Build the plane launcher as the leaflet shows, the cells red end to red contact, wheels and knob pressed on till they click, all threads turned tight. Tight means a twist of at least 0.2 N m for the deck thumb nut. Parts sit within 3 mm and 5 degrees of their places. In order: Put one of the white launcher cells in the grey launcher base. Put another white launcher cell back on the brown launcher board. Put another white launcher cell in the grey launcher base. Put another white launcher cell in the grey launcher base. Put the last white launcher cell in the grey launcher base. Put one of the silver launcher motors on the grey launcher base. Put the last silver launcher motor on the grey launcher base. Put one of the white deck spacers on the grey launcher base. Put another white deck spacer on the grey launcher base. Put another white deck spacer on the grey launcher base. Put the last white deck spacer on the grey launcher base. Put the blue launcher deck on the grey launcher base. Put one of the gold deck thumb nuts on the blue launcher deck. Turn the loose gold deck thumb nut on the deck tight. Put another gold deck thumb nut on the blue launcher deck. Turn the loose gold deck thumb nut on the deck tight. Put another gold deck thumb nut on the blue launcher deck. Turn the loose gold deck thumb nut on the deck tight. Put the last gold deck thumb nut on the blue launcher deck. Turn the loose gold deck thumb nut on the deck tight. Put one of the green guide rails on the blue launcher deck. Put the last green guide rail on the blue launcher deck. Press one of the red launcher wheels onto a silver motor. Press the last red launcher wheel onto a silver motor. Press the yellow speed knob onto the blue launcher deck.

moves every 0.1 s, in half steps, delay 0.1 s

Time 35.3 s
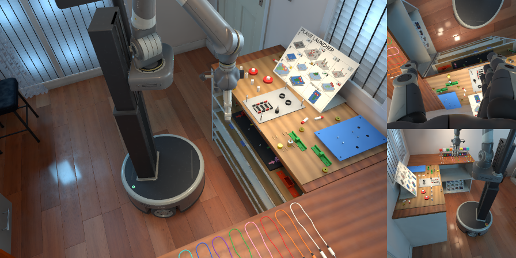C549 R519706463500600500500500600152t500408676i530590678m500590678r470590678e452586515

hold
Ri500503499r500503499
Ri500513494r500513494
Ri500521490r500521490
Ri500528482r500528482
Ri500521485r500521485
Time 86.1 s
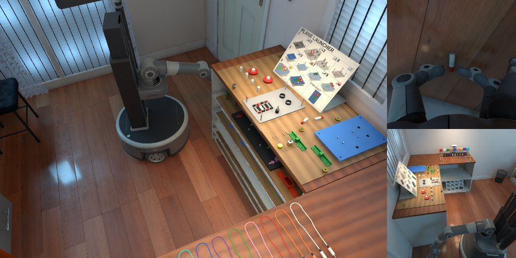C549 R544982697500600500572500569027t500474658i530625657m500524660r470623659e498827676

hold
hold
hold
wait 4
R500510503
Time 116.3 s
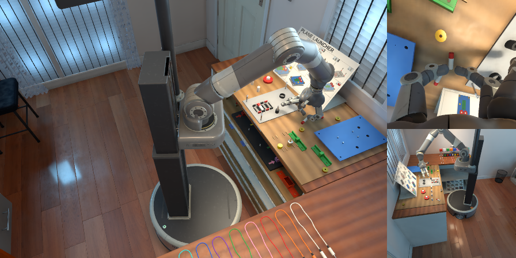C549 R630776502500600500435500576009t500484664i530627655m500516663r470625657e568642460

Rt500502502m500492502
Rt500500502m500495503r500503497
Rm500499504
Rt500499502m500502504
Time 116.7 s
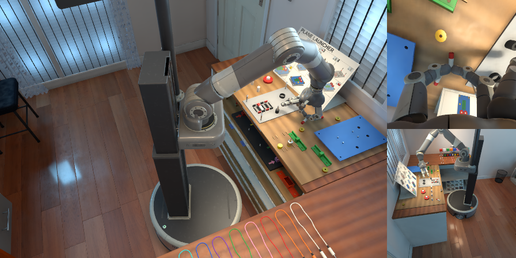C549 R630776502500600500435500576000t500487667i530626655m500509666r470624658e568642460

Rm500504505r500503497
Rm500504505
Rt500499501m500505504
Rt500499501m500505504
R499502498t500497503m500505504
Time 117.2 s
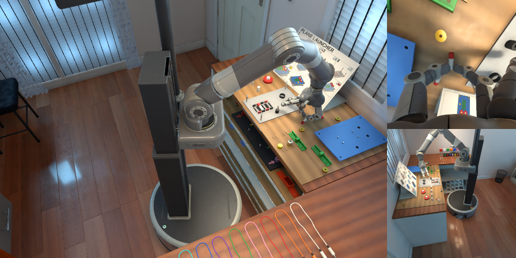C549 R630776502500600500435500576005t500485669i530626655m500514673r470625657e568642460

R499504498t500496504m500505504
R499504498500498500500t500495505m500504503
R499504498t500495504
R499504498
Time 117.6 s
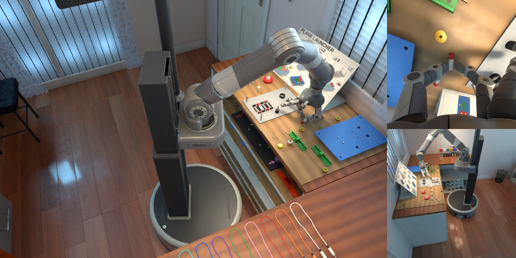C549 R629777502500600500435500576015t500481673i530626655m500520677r470625657e568643460

R499506498
R499514498
R502520499
R506518492
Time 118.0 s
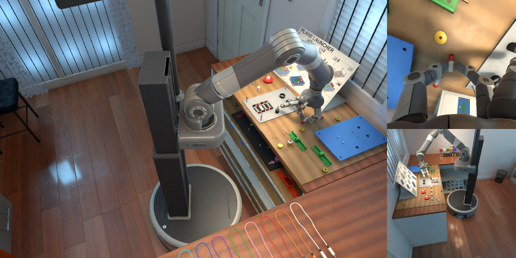C549 R629778502500600500435500576020t500478676i530626655m500521678r470625657e569643460

R513512484
R517506477
R520502475
R517500480
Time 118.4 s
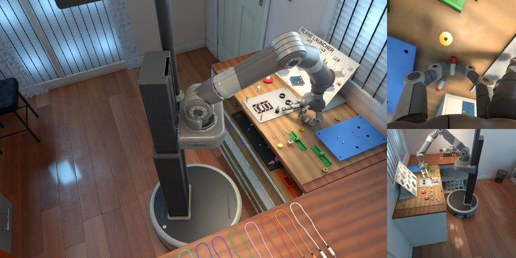C549 R632781499500600500434500576020t500478676i530626655m500521678r470625657e570646458

R512498487
R508498493
R506500495
hold
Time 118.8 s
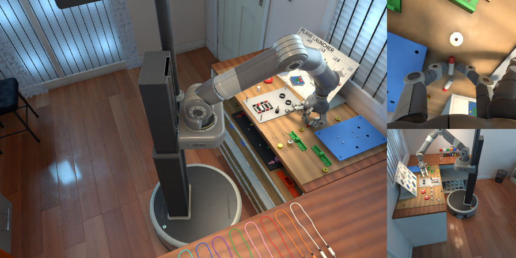C549 R635781495500600500435500576020t500478676i530626655m500521678r470625657e571647457

R500500497
hold
hold
hold
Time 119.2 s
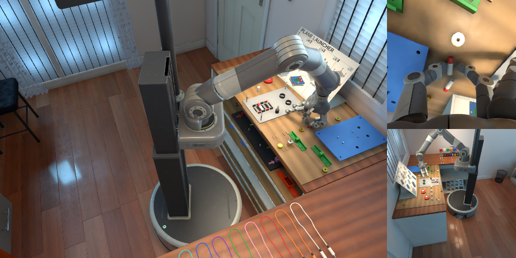C549 R635781495500600500435500576020t500478676i530626655m500521678r470625657e571647456

hold
hold
hold
R500492500t500493500i500498501m500508500r500499500
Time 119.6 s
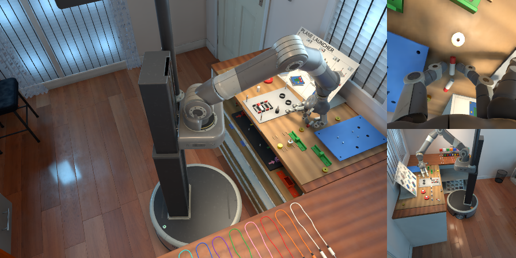C549 R635781495500600500435500576020t500478676i530626655m500521678r470625657e571647456

R500486500t500483493m500516485
R500486500t500486486i500499501m500513482r500501499
R500492500t500490483m500508484
R500494500t500499487m500497493
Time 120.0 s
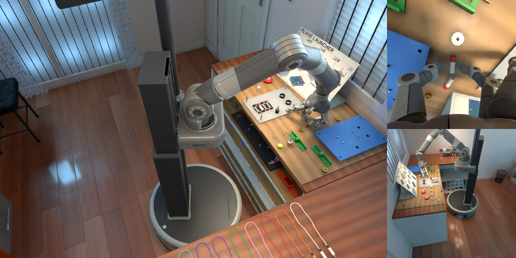C549 R635779495500600500434500576039t500467671i530624657m500530667r470620661e570646456

Rt500502492m500492498
Rt500503497m500495500
Rt500502500m500495500r500502498
Rt500504502
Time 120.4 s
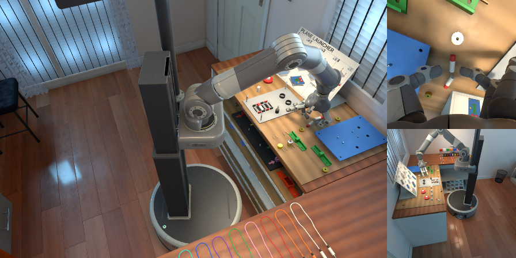C549 R635778495500600500435500576035t500468656i530625657m500527660r470623659e570646456

Rt500500501m500495499
Rt500505498i500496503m500488495r500500499
R500498500500494500500t500500501i500499500m500504500r500504496
R499496498500474500500i500501499m500506501
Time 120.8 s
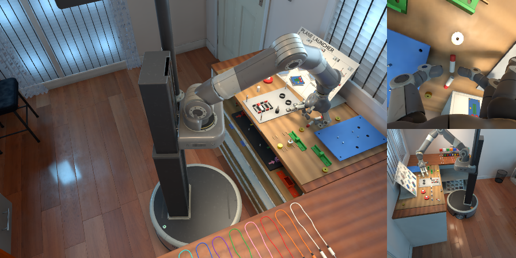C549 R635779495500600500435500576028t500470657i530624657m500522659r470621660e570646456

R497496497500452500500t500499501r500505496
R496500498501440502500r500505496
R494504500501438502500r500504496
R496508501500446500500r500501498
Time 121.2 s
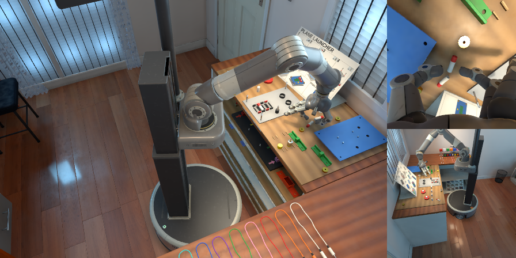C549 R634778494500600500414500551033t500470658i530625656m500527660r470623658e570646453

R497512503500456500500r500502498
R498512504500476500500r500502498
R501508504
R501504504r500504496
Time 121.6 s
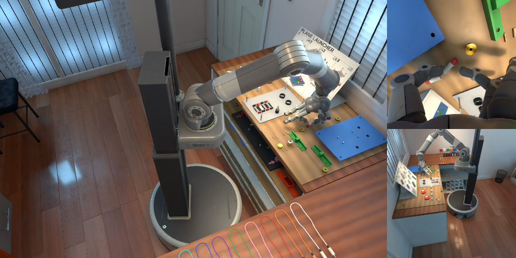C549 R634780495499600500402499520034t500470658i530625656m500527660r470622660e572649451

R500502500500500500500
hold
Rr500503497
R498500501
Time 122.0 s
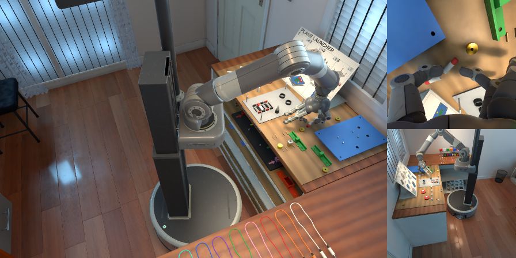C549 R634781495500600500402500520034t500470658i530625656m500527660r470621660e572649451

R501512502
R501522502502500499500
R501524502r500503497
R502520499
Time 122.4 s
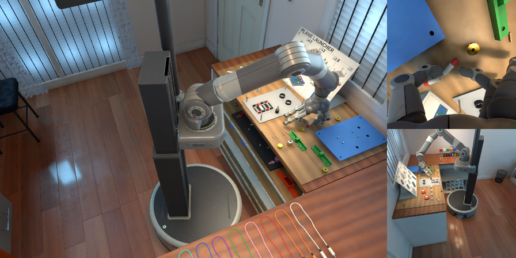C549 R634783495500600500402500520034t500470658i530625656m500527660r470620661e573650451

R500514500
R500508500r500503497
Rr500504496
Rr500505495
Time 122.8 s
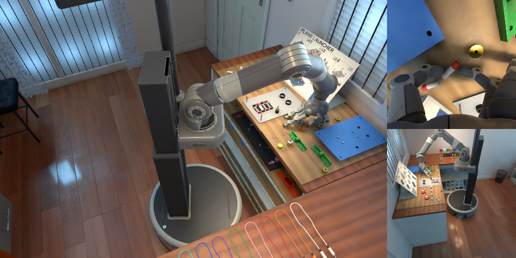C549 R634787495500600501402500520034t500470658i530625656m500527660r470619662e574652451

Rr500506495
R499502498499500498500r500507494
Rr500507494
Rr500504496
Rt500504500m500497500r500500499
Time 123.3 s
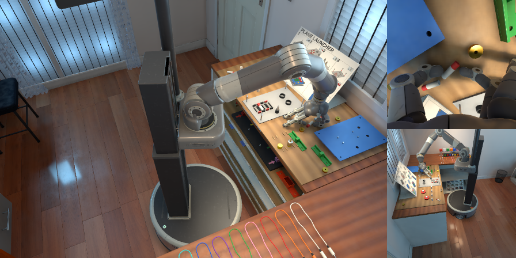C549 R634787495500600500402500520034t500470658i530625656m500527660r470625657e574652452

Rt500512500m500489500
Rr500501499
Rt500510500m500490500
Rt500499499i500498502m500499499r500503498
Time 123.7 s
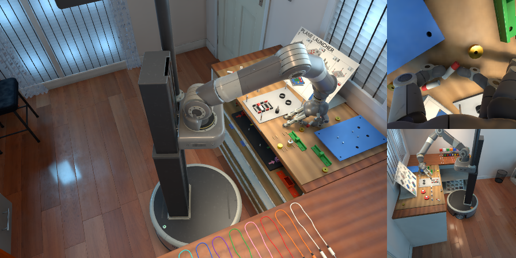C549 R634787495500600500402500520019t500477658i530625656m500520660r470621660e574652452

Rt500498499i500493506m500499498r500498501
Rr500494505
R501500502t500502499i500493506m500496499r500492506
Ri500492506r500492506
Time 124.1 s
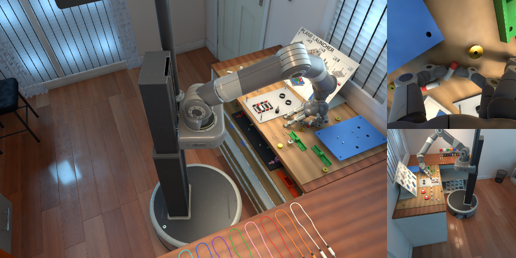C549 R634787495500600500402500520015t500478657i530621660m500517658r470621660e574652452

Ri500492506r500492506
Rt500502500i500492506m500498500r500492506
Rt500502500i500492506m500498500r500492506
Rt500502500m500498500
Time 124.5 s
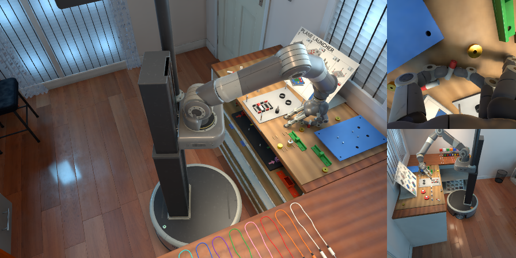C549 R634786496499600500402499520011t500480657i530617663m500515658r470617663e574652452

Rt500503500i500492506m500497500r500492506
Rm500497499
Ri500495504m500498499r500495504
Rt500500499i500499501m500499500r500499500
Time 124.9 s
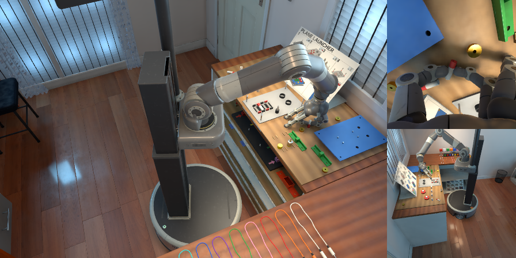C549 R634786496499600501402498520009t500481657i530616665m500514659r470615665e574653451

Rt500498500i500501499m500501500r500502499
Rt500497500i500498501m500502500r500499500
Rt500496500i500497502m500504500r500499501
Rt500497500i500495503r500499501
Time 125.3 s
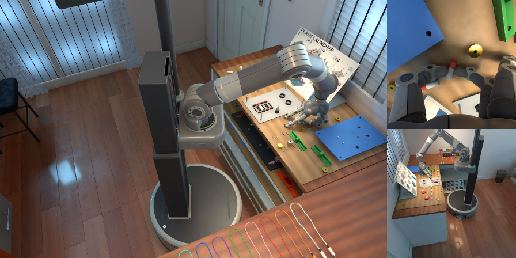C549 R634786496499600501402499520011t500480657i530616664m500515659r470617664e574653451

Ri500501499
Ri500495503r500499501
Ri500502498r500499500
Ri500495503
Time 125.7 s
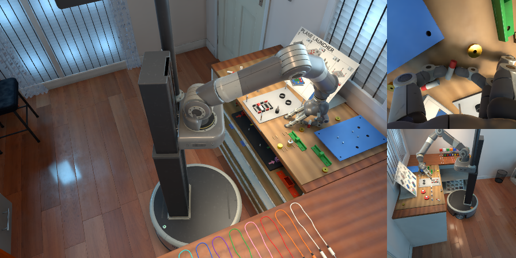C549 R634786496498600500402498520017t500478657i530615665m500518659r470617664e574653452

Ri500502497r500496502
Ri500495502r500494504
Ri500504496r500502498
Rt500504501i500512490m500497501r500511490
Rt500505501i500512490m500496501r500512490
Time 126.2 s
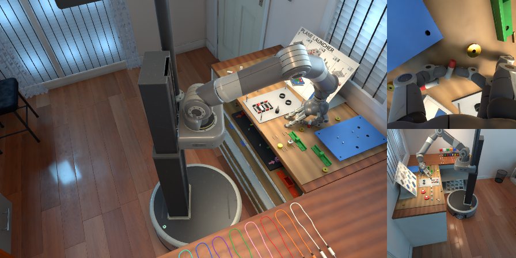C549 R634786496498600501402498520017t500477657i530614666m500518659r470613666e574653451

hold
Rt500504500m500495500
Rt500499500i500503497m500499500
Rt500501499i500501499m500496498r500502498
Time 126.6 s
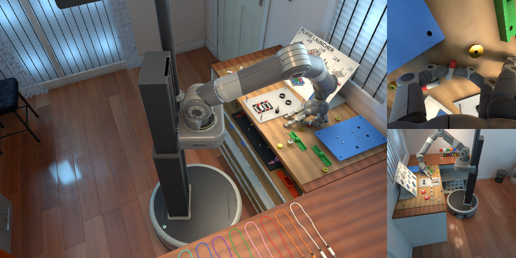C549 R634787495500600500402500520010t500481658i530622659m500515660r470621660e574652452

Rt500502498i500496503m500496497r500497503
Ri500494505m500495498r500494505
Rt500503499i500493506r500493506
Ri500493505r500492506
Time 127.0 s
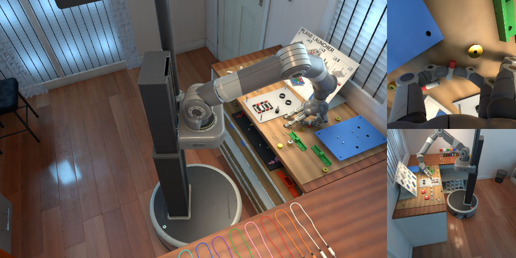C549 R634787496500600500402500520009t500481657i530619662m500514660r470619662e574652452

Ri500493505
R503494497t500503499
R503486497i500492506m500495498r500495504
R500476500i500492505
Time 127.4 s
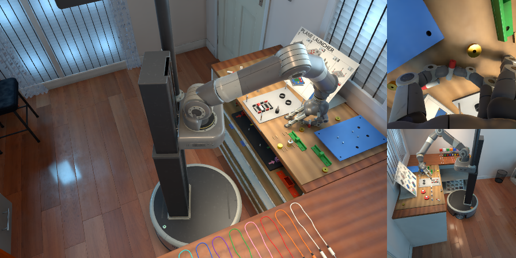C549 R634785495499600501402499520009t500481658i530613666m500514660r470612667e574652451

R492464507499496498500
R470454520500490500500
R446450536500484503500i500496502
R424454549498476504500i500495503
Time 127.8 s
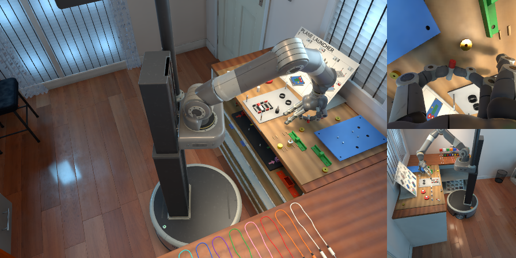C549 R629777498500600501401499515009t500481658i530606671m500514660r470611669e570646451

R412460560500472506500
R407464564500470506500i500496502
R406464562500470506500
R406466562498470507500
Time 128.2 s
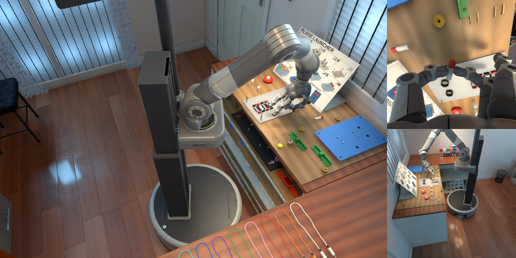C549 R610768511497600499400497493009t500481658i530601673m500514660r470611668e562636455

R407468564499472508500
R407482564499472508500
R413502558498472507500
R439538542498480504500
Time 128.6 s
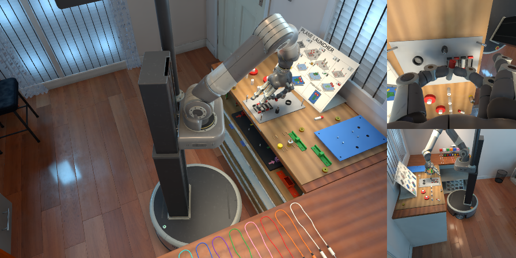C549 R589763525492600497405492471009t500481658i530600674m500514660r470611668e556630461

R469568522500490503500
R489566509
R497546503
R497524503
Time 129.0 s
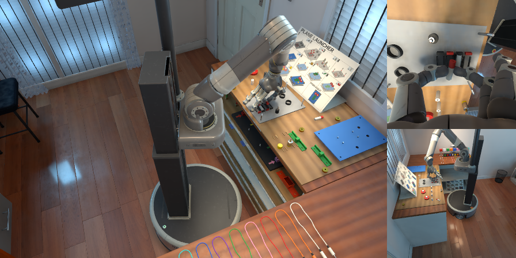C549 R582775530491599495407490464009t500481658i530600674m500514660r470611668e562636468

R497512503
R498508504
R500506503
hold
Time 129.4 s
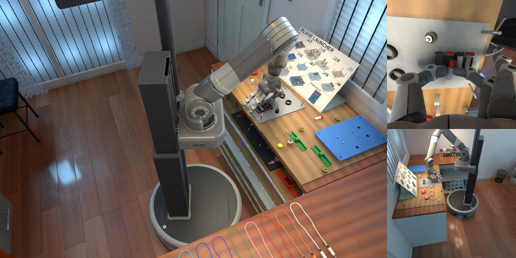C549 R582779531491599496407490465009t500481658i530600674m500514660r470611668e564638470

R500502500
hold
hold
hold
R500502500503488500500
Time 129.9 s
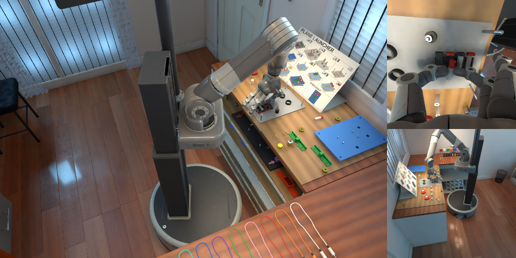C549 R582779531491600496407490464009t500481658i530600674m500514660r470611668e564638470

R502504499504478502500
R500508497504480502500
R500510497504486502500
R502510499501492502500
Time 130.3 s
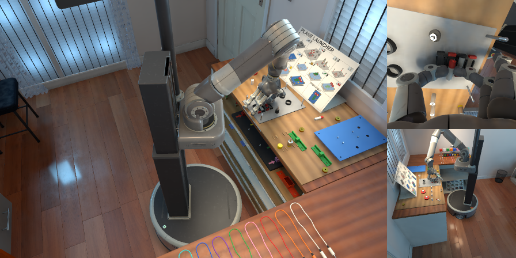C549 R582780531491600497412490453009t500481658i530600674m500514660r470611668e565640468

R502506499
R500504500
hold
hold
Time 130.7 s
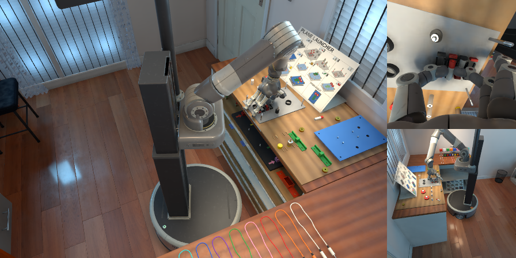C549 R582782530490599497414490450009t500481658i530600674m500514660r470611668e566641468

hold
Rt500502499m500498499
R500500500t500501500m500499500
Rt500498500m500501500
R500498500t500497500m500503500
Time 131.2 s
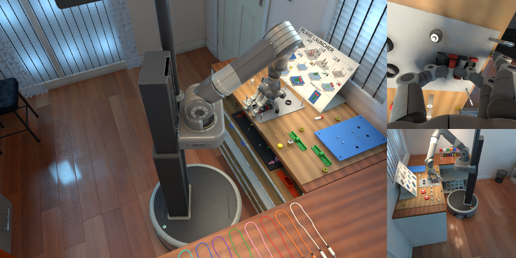C549 R582782530490599497414490450009t500481658i530600674m500514660r470611668e566641468

R500488500499500498500t500495500m500504500
R501478502496500498500t500497500i500504498m500505500r500502498
R500480503496500498500i500514491r500508494
R501488502i500516490r500510492
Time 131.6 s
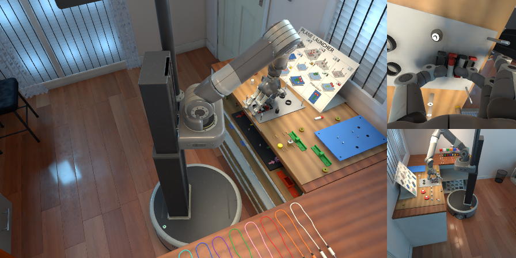C549 R582779531491600496414490450017t500478658i530601674m500518660r470611668e565640469

Ri500516489
Ri500512491r500505496
Ri500509493r500505496
Rt500501500r500505496
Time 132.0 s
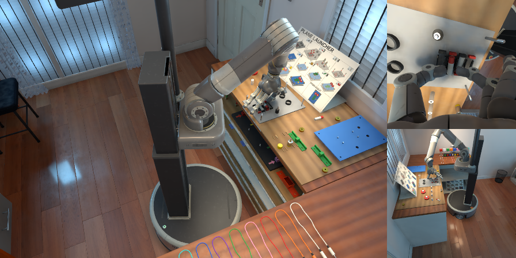C549 R582778531491600495414490450019t500477658i530619662m500520660r470617663e564639469

Rt500505500i500503497m500495500r500506494
hold
R500502500t500505500m500494500
Rt500504500m500494499
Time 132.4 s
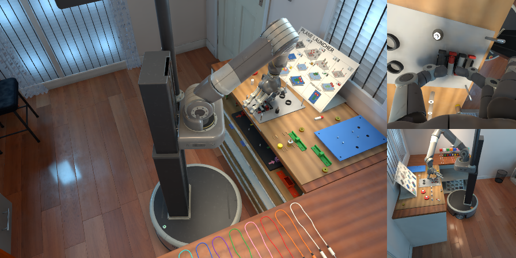C549 R582778531491600495414490450013t500480658i530624658m500517661r470621661e564639469

R500502500t500503500m500494500
R500504500t500503500m500495500
R500504500t500504500m500495500
R500510500t500504500
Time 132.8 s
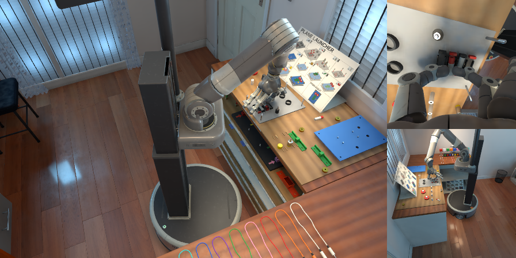C549 R582778531491600495414490450003t500484658i530624657m500510660r470619662e565639469

R499518498t500505500m500497500
R500522500t500505500
R499524498
R496522498t500502498i500498502m500496499r500504496
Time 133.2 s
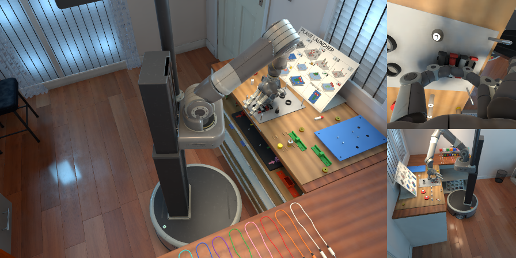C549 R583781531492600495414490451000t500487658i530624657m500507659r470619662e566641470

R494520500i500497503r500503497
Ri500496504m500497500r500502498
R496514498i500495504
R496514498
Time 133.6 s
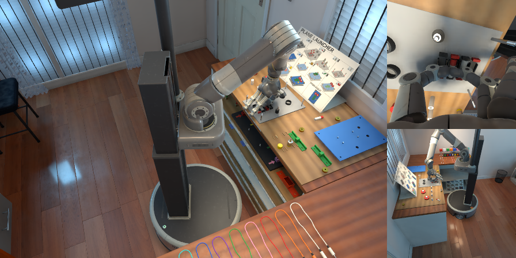C549 R583782531492600495414491451000t500486658i530622659m500505656r470618663e567641470

hold
R496510498i500499501m500498502r500505496
R496492498t500498500i500501499m500505503
R502468496500502500500t500489501i500504497m500517504r500508493
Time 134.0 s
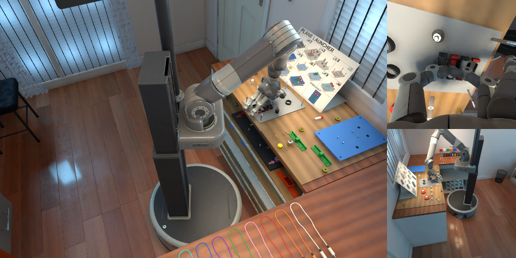C549 R583782531492600495414490450000t500485658i530618662m500505657r470618663e566641470

R526446488502512499500t500482501i500506495m500524502r500505496
R556438476502524499500t500482502m500521502r500504496
R585452464504534499500t500488501m500513500
R600472460506542498500e506506455
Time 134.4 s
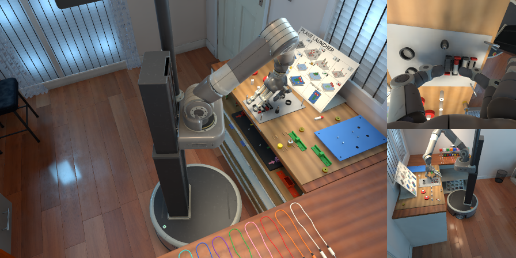C549 R591771527492600497408492462034t500470659i530624658m500528660r470623658e562636465

R607486456505546496500m500502500r500501499
R609494455505546496500t500499499
R607498456505544496500
R607500456503544495500
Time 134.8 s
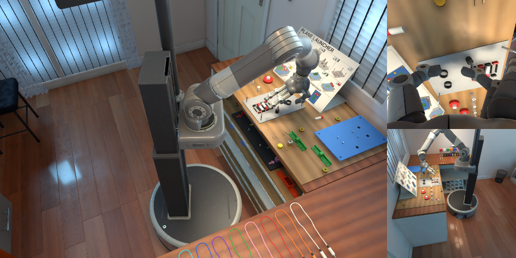C549 R615768518494600504400495496041t500466658i530624657m500531660r470625657e565639457

R609504455502546493500
R604508458502546493500
R595514463502540493500
R579520469502532493500
